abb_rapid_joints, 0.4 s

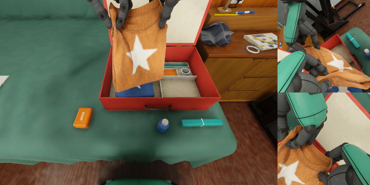R joints 127 38 -66 113 75 -95 57, 561 -52 325, 0 0 -100, 97 26 0, 0, tips 16 44 122, 25 58 125, 7 56 124, -10 43 56, -22 42 51. L joints 116 37 -55 95 107 -90 -23, 558 59 326, 0 0 -100, -8 100 0, 0, tips 18 -42 122, 22 -59 125, 3 -55 124, -10 -43 56, -22 -42 51. Torso joints 22. Base. Head 0 27. Camera 294 0 437, 56 0 -83, 0 -100 0
T_ROB_R: MoveAbsJ [126.6,38.4,-65.8,113.3,75.5,-95.0,56.8], vmax, fine, tool0;
T_ROB_R: g_MoveTo 0.0;
T_ROB_R: Set_thumb [16.1,44.2,122.1];
T_ROB_R: Set_index [25.2,58.4,125.5];
T_ROB_R: Set_middle [7.4,56.1,124.3];
T_ROB_R: Set_ring [-10.2,43.1,56.2];
T_ROB_R: Set_little [-21.8,41.7,51.1];
T_ROB_L: MoveAbsJ [116.2,37.1,-55.1,94.9,107.2,-89.8,-23.3], vmax, fine, tool0;
T_ROB_L: g_MoveTo 0.0;
T_ROB_L: Set_thumb [17.7,-41.9,122.4];
T_ROB_L: Set_index [22.1,-58.8,124.8];
T_ROB_L: Set_middle [2.8,-55.0,123.6];
T_ROB_L: Set_ring [-10.4,-43.3,56.2];
T_ROB_L: Set_little [-21.9,-41.9,51.1];
Set_torso [22.1];
Set_base [0.0,0.0,0.0];
Set_head [-0.1,27.4];

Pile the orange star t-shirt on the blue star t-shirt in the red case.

T_ROB_R: MoveAbsJ [126.7,38.5,-65.8,113.3,75.5,-95.1,56.8], vmax, fine, tool0;
T_ROB_R: Set_thumb [19.3,71.0,107.5];
T_ROB_R: Set_index [20.4,40.3,117.6];
T_ROB_R: Set_middle [5.4,42.5,117.0];
T_ROB_R: Set_ring [-10.4,43.4,56.0];
T_ROB_R: Set_little [-21.3,41.2,51.6];
T_ROB_L: MoveAbsJ [116.3,37.1,-55.1,94.9,107.2,-89.9,-23.2], vmax, fine, tool0;
T_ROB_L: Set_thumb [19.0,-68.3,108.0];
T_ROB_L: Set_index [20.9,-43.2,118.5];
T_ROB_L: Set_middle [4.7,-42.1,116.8];
T_ROB_L: Set_ring [-10.6,-43.6,56.0];
T_ROB_L: Set_little [-21.3,-41.0,51.7];
Set_base [0.4,-0.7,0.0];
